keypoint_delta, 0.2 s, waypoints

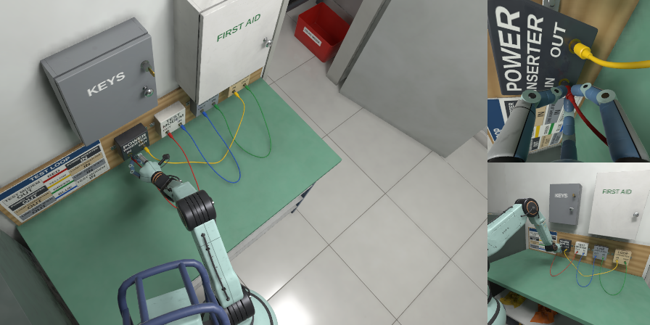R -251 1543 762, -67 36 64, 6 90 -44, 9, tips 0 -11 145, 12 6 145, -11 7 146. Base. Camera 1677, 12 89 45, 99 -13 0

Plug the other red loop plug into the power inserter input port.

R496500504500490504501509495t500523485i471484477m529482476 B500500500
